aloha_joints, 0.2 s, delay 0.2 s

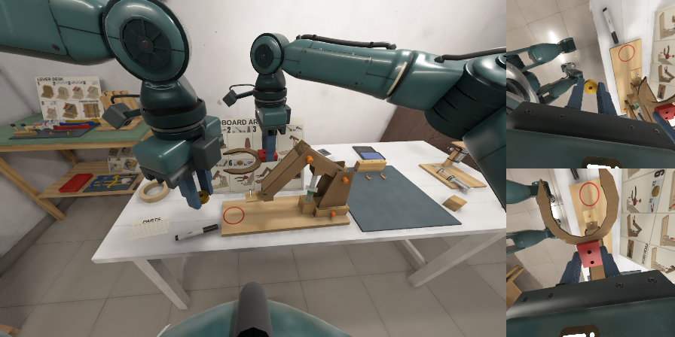R joints 110 15 -93 78 109 -98 145, 484 -38 283, -2 -3 -100, 99 14 -2, 35. L joints 140 32 -110 121 130 -78 143, 315 90 305, 1 -1 -100, 91 -41 2, 24. Torso joints 327. Base. Head 0 38. Camera 116 0 517, 79 0 -62, 0 -100 0
[2.447, 0.557, -1.919, 2.105, 2.274, -1.369, 2.494, 0.21, 1.918, 0.263, -1.627, 1.363, 1.894, -1.703, 2.533, 0.32, 0.327, 0.000, 0.000, 0.000, 0.001, 0.664]

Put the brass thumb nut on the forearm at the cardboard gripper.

[2.448, 0.557, -1.919, 2.105, 2.275, -1.369, 2.494, 0.00, 1.814, 0.208, -1.671, 1.368, 1.812, -1.610, 2.587, 0.00, 0.327, 0.000, 0.000, 0.000, 0.001, 0.664]
